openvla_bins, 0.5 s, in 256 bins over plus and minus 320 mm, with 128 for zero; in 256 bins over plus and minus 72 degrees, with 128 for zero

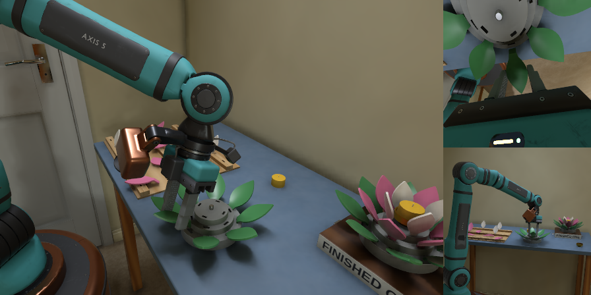R -88 126 492, -29 94 18, 65 34 -68, 41. Camera 406, 2 -91 -42

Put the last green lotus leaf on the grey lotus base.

128 131 129 128 127 129 90
